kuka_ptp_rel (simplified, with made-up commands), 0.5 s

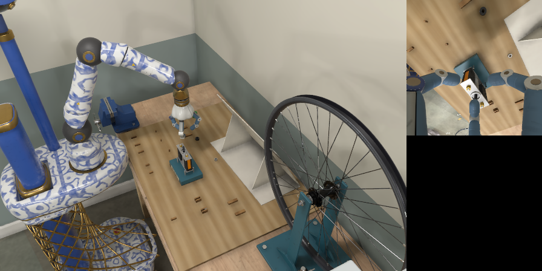R joints 4 17 -16 106 5 58 41, 461 -128 182, 0 0 -100, 45 -89 0, 50, tips 0 -33 134, 29 16 134, -29 17 133. Torso joints 582. Base. Camera 78 -1185 1140, 30 69 -66, 90 -44 -4

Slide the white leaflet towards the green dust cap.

PTP_REL {A1 -12.02, A2 2.36, A3 1.89, A4 -2.47, A5 -14.25, A6 -8.16, A7 7.45}
GRIP(50.1)
SET_base({forward 0.2, left 0.4, turn_left -0.01})
